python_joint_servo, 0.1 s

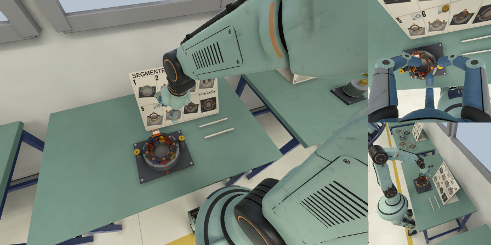R joints -16 -3 128 -3 32 150, 398 110 252, 32 8 -95, -63 -73 -27, 36, tips 0 -26 132, 23 13 133, -23 13 133. Torso joints 317. Base. Camera 36 187 698, 53 -18 -83, -32 -95 0
arm.servo_j([-0.279, -0.047, 2.229, -0.053, 0.554, 2.619])
arm.gripper.move(0.036)
arm.move_thumb(0.000, -0.026, 0.132)
arm.move_index(0.023, 0.013, 0.133)
arm.move_middle(-0.023, 0.013, 0.133)
torso.move(0.317)
base.move(0.000, 0.000, 0.000)

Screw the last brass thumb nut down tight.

arm.servo_j([-0.277, -0.110, 2.210, -0.046, 0.460, 2.622])
arm.move_index(0.023, 0.013, 0.132)
arm.move_middle(-0.022, 0.014, 0.133)
